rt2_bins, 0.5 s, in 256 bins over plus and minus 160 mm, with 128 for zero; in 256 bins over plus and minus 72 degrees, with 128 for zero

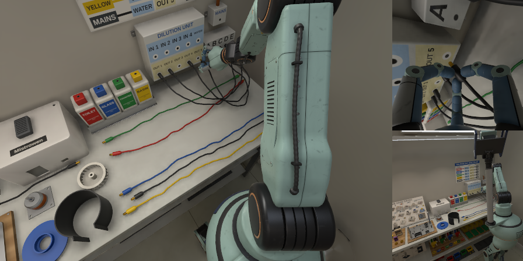R 611 -229 135, 75 17 -65, -67 13 -73, 13, tips 0 -15 132, 14 6 132, -13 6 132. Base. Head -32 58. Camera 28 174 695, 45 -28 -85, -53 -85 0

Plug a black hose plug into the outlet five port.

0 132 128 125 128 128 128 254 128 128 128 128 128 128 128 129 128 128 128 128 128 128
